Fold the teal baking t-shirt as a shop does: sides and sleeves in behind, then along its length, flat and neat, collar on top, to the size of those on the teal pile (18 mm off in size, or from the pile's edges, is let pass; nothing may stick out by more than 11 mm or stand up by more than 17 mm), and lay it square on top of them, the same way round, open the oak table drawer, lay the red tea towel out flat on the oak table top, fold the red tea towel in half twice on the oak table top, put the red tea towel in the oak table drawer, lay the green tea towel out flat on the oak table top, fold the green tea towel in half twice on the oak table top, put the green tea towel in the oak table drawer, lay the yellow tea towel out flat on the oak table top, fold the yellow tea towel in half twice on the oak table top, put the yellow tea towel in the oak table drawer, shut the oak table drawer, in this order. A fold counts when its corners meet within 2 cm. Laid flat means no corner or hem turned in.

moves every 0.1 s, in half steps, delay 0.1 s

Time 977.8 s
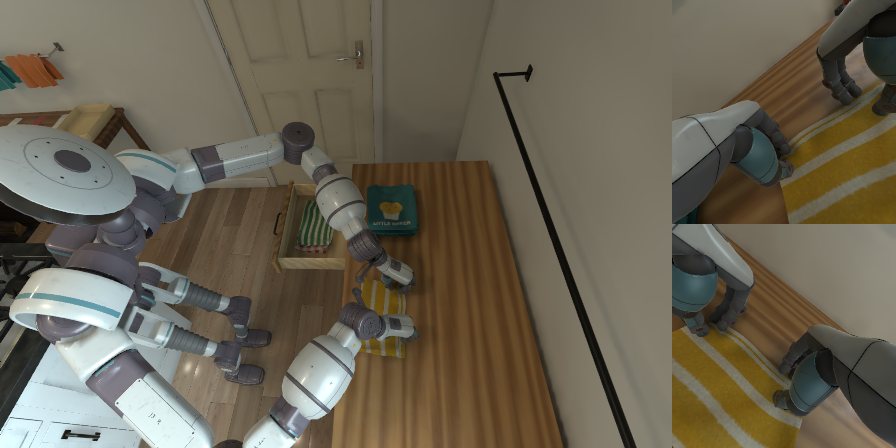C554 R515769329496600500600504503030t521533653i530584655m506583654e413710241 L519773372496600501402495521013t522458653i530426654m506425654e442687475

R497500479t500497500i500502500m500503500
R497500482i500501500
R497502486499500497500
R498508492
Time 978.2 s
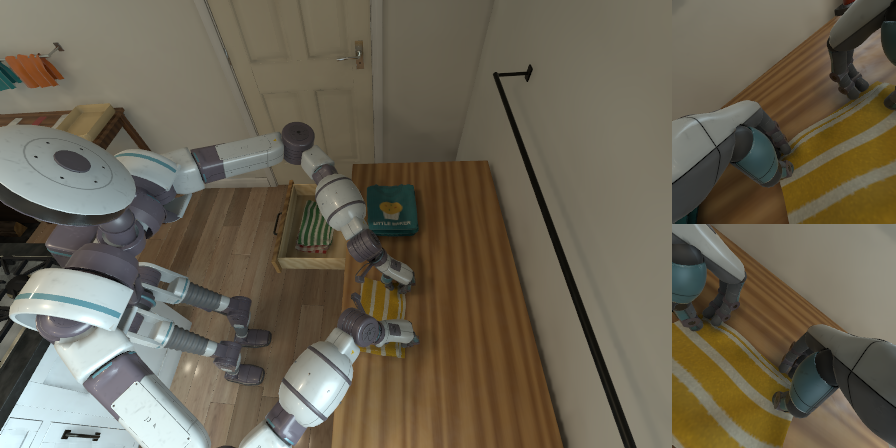C554 R514769324497600500600503503036t521530653i530586655m506586654e410710238 L519773372496600501402495521013t522458653i530426654m506425654e442687476

R499512494499500497500
R499510497
R500506500
hold
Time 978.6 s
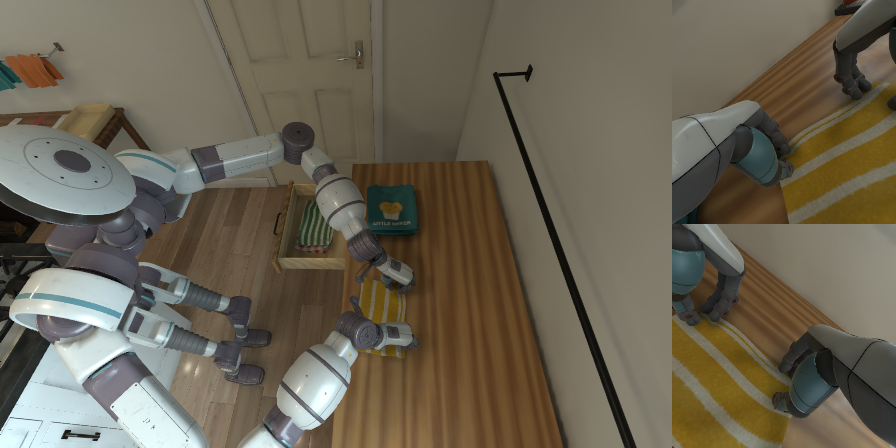C554 R514771323499600500600501503036t521530653i530586655m506586654e409711238 L519773372496600501402495521013t522458653i530426654m506425654e442687476

hold
R500502500
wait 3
R500504500501500498500t500501500i500499500m500499500
R502504501t500503500i500497500
R503502499t501510498i500493498m500497499
R504502500t502517496i500489497m500495498
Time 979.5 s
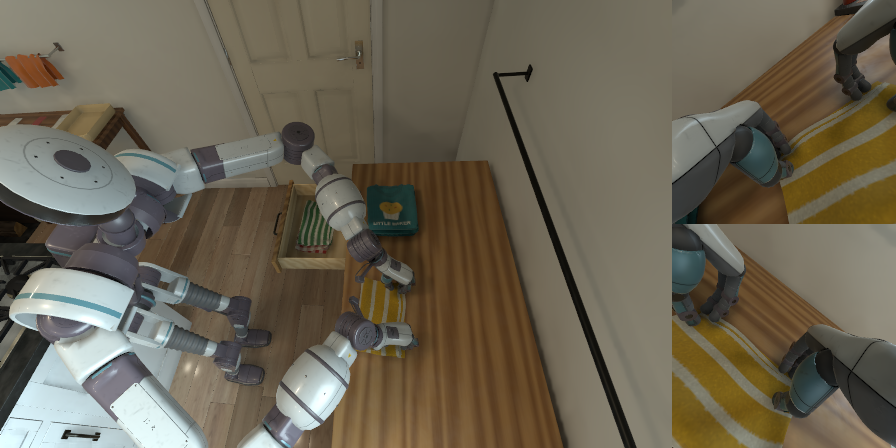C554 R514771323500600500600500503034t521531653i530585655m506586654e409711237 L518773372496600501402496521013t522458653i530426654m506425654e442687475

R504502500t502517496i500490497m500494498
R504500500
R506500499t500506499i500495500m500497500
R504500500t500504499m500497500
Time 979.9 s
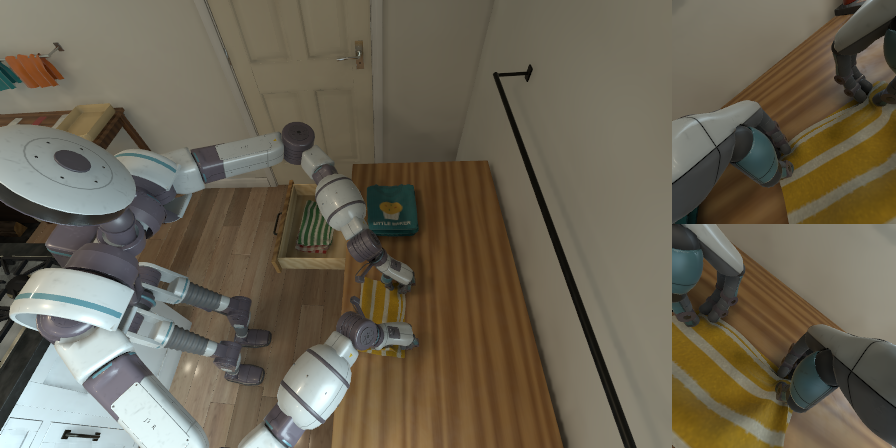C554 R515771324499600500600501503008t523548649i530574651m506580652e409712238 L519773372496600501402495521013t522458653i530426654m506425654e442687475

R504500500i500496499m500496500
Rt500504500i500496499m500496500
Rt499501501i500498500
Rt499498502i500501501m500499501
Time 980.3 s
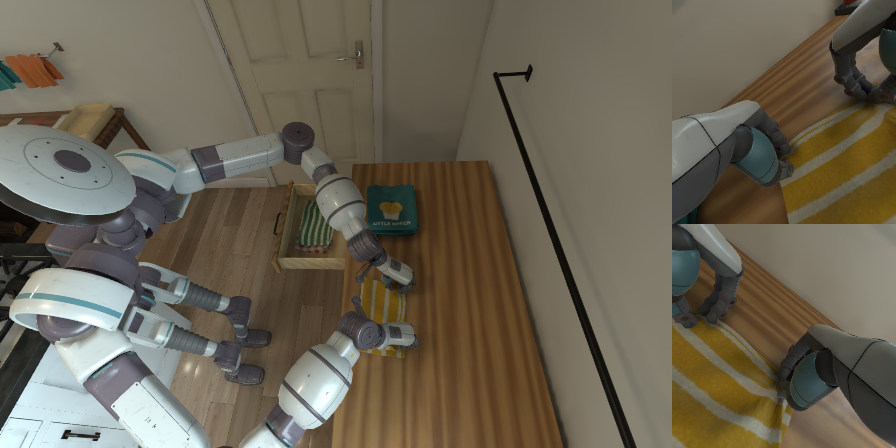C554 R516771324499600500600501503002t523551649i530571651m506576652e410712238 L519773372496600501402495521013t522458653i530426654m506425654e442687475

Rt499496502i500501501
Rt499495502i500502501
Rt499495502
Rt499495501i500502501
Rm500500501
Rt500497501
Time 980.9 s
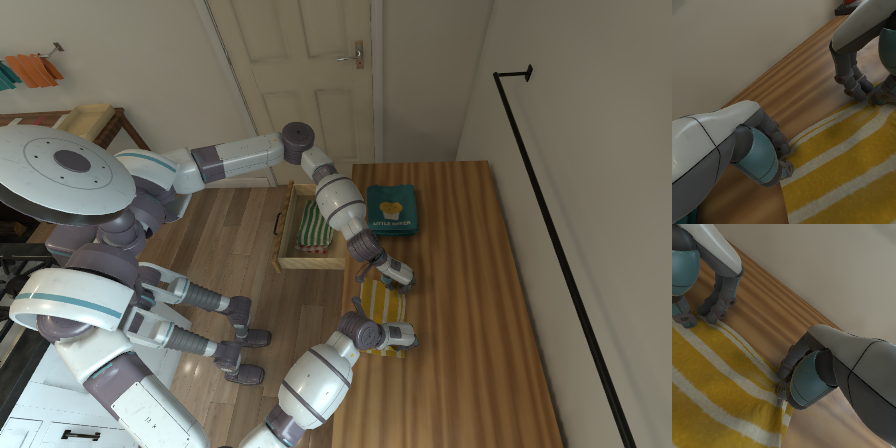C554 R516771324499600500600501503008t522546652i530572653m506575653e410711238 L519773372496600501402495521013t522458653i530426654m506425654e442687475

Rt500497501i500501501
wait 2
R502500501500500493500t500502500i500499500m500499500 L500500500498500489500t500501500
R503498502499500483500 L500498500495500478500t500502500i500498500m500499500
R501498503501500477500t500501500e480510487 L497496501495500475500i500498501m500498500
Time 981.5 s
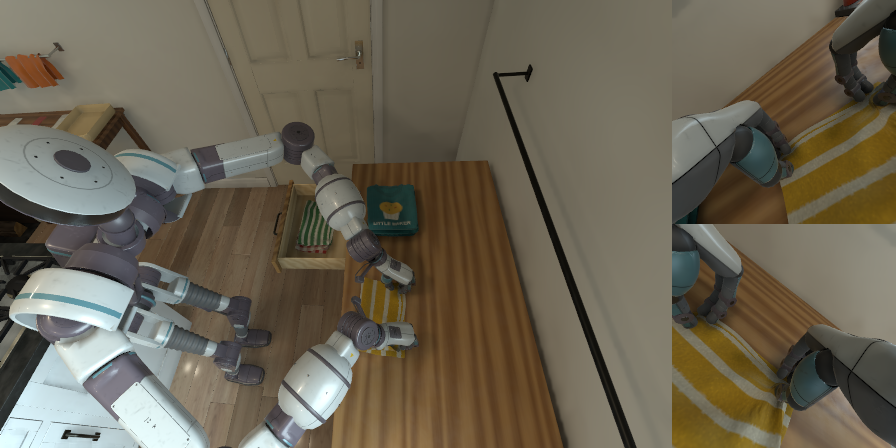C554 R516771324503600500600497503010t522543652i530573654m506575654e408713237 L519773372501600500402501521013t522459653i530426654m506425654e440689478

R499498502502500475500t500497500i500502500m500501500 L497496501495500475500t500503501i500497501m500497500
R499496502502500475500t500493501i500506500m500504500 L498498499494500477500t500505500i500496500m500496500
R500500500500500478500t500496500i500503500m500502500 L501498498495500478500t500503500i500498500m500498500e486518515
R504498500501500484500t500494500i500505500m500504500 L504496498496500483500t500506500i500495500m500496500
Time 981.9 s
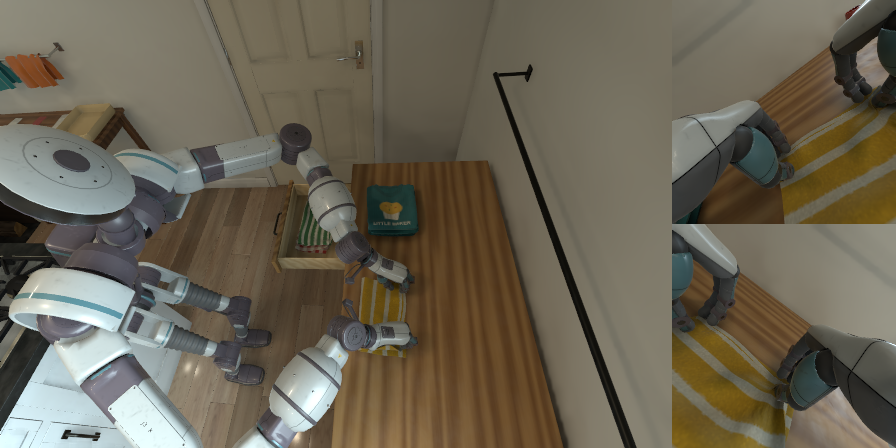C554 R517770324518598501598482503013t521542653i530575654m506576654e404715235 L519772372516599496404516521019t521462653i530422655m506422654e437693481

R507498500501500491500t500496500i500502500m500502500 L508496498499500490500t500504500i500498500m500498500
R509498501t500492500i500505500m500505500 L510498499t500507500i500495500m500495500
R511500502t500489500i500507500m500507500 L511500498t500509500i500493500m500493500
R507500500t500489500i500508500m500508500 Lt500506500i500493500m500493500
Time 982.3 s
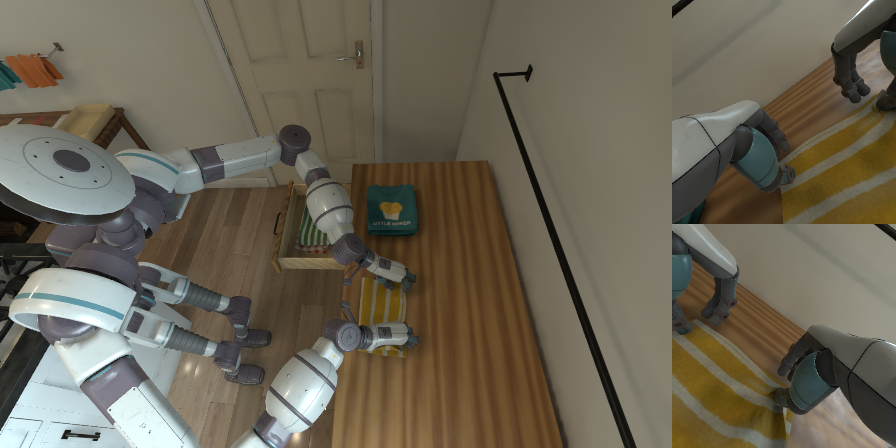C554 R518769324526597501597474503024t521535653i530579654m506580654e402717235 L520771371524597495405524521029t521468653i530418654m506418654e437694481

R503500499t500491501 Lt500504500
Rt500494501
hold
hold
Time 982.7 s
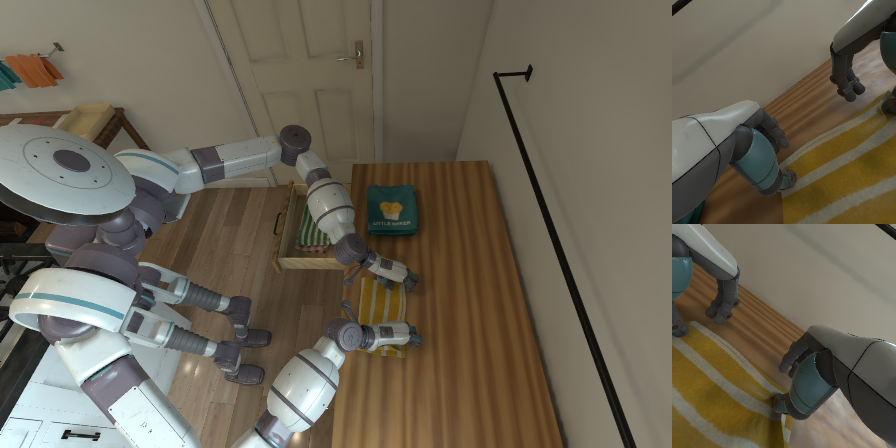C554 R519769324526597501597474503041t521526653i530587654m506588654e403716235 L521771371524597495405524521041t521473653i530412655m506411654e437694481

hold
Rt501498501 L500500500t500501501
hold
Rt501500500i500501500
R500500500500500504500t500501500 L500498500500500504500
R502496501499500509500m500501500 L503494499500500507500
R504490500500500514500 L506492499501500510500
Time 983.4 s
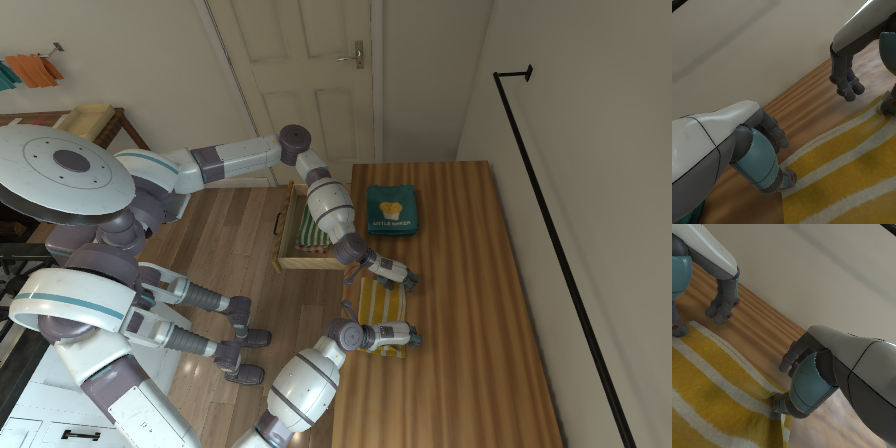C554 R519768324524597501597476503040t521527653i530588654m506588654e403716235 L521771371522597495405522521042t521473654i530412655m506411654e437694481

R504490500500500519500 L506492499503500514500t500499500
R507490500498500525500 L506492499504500519500
R507498500499500528500e537470519 L506496499505500525500e522466476
R509498501498500529500 L508498498506500528500
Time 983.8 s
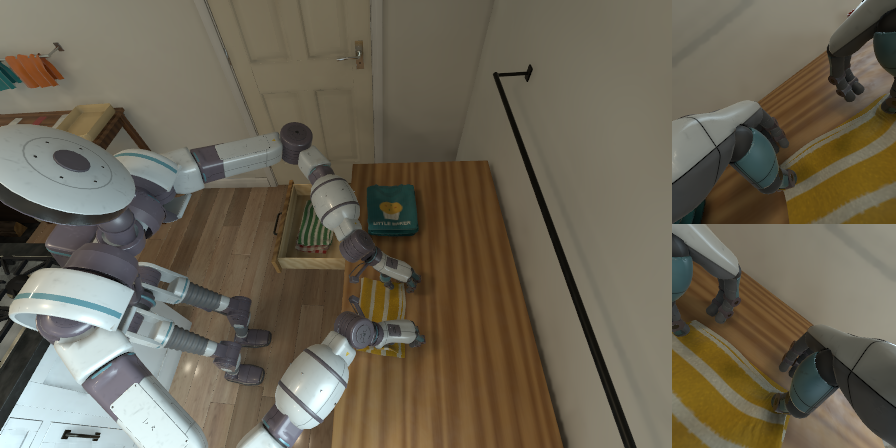C554 R519767324508600500600492503040t521527653i530588654m506589654e408712238 L522769371510599497403511521041t521473654i530411655m506411654e439690479

R507500500498500529500 L508500498508500529500
R508500503499498531500 L507500497508500529500
R509500504499500531500 L508500495506500528500
R509500504499500528500 L507500497505500525500
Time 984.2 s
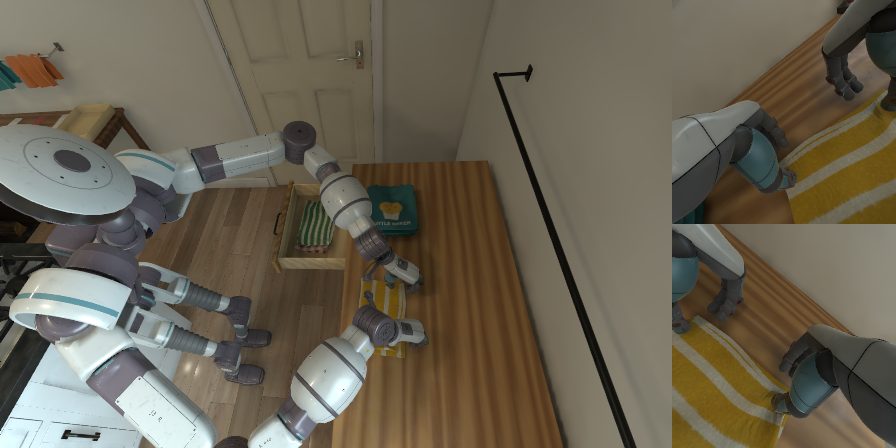C554 R520767324486599500599514504040t521527653i530588654m506589654e416707243 L522769371489599503403489521041t521473654i530411655m506411654e444684472

R508500503498500522500 L507502497505500522500e515490469
R505500503499500516500 L506500499504500517500
R503500502500500512500 L504498498502500511500
hold
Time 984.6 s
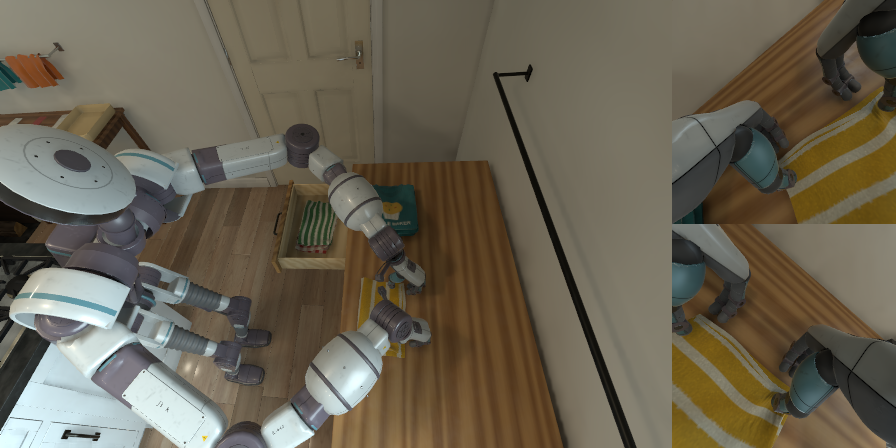C554 R521767325471596499596529504040t521527653i530588654m506589654e422705250 L523770370475597506406474520041t521473654i530411655m506411654e448682465

L500500500
L500500500500500500500
L500500500
hold
R501500498500500496500 L500502500498500496500
